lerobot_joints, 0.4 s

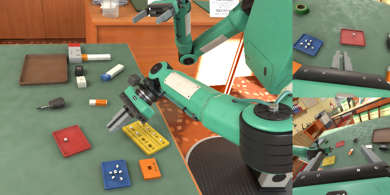R joints 32 23 -13 134 -129 76 22, 547 -104 264, 66 70 -28, 64 -72 -28, 110. L joints 86 44 -104 114 -148 86 105, 647 246 57, 68 32 -66, 43 -90 0, 9. Torso joints 472. Camera 633 820 568, -11 -82 -57, -99 6 10
{"right_j1.pos": 32.1, "right_j2.pos": 23.0, "right_j3.pos": -13.0, "right_j4.pos": 134.4, "right_j5.pos": -128.9, "right_j6.pos": 75.9, "right_j7.pos": 21.7, "right_grip.pos": 100, "left_j1.pos": 86.4, "left_j2.pos": 43.8, "left_j3.pos": -103.9, "left_j4.pos": 114.1, "left_j5.pos": -147.9, "left_j6.pos": 86.3, "left_j7.pos": 105.4, "left_grip.pos": 8, "t1.pos": 471.6}

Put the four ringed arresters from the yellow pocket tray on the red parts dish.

{"right_j1.pos": 32.0, "right_j2.pos": 23.0, "right_j3.pos": -13.0, "right_j4.pos": 134.4, "right_j5.pos": -128.9, "right_j6.pos": 75.8, "right_j7.pos": 21.7, "right_grip.pos": 100, "left_j1.pos": 86.0, "left_j2.pos": 41.6, "left_j3.pos": -104.7, "left_j4.pos": 99.5, "left_j5.pos": -151.1, "left_j6.pos": 67.8, "left_j7.pos": 94.1, "left_grip.pos": 6, "t1.pos": 472.3}
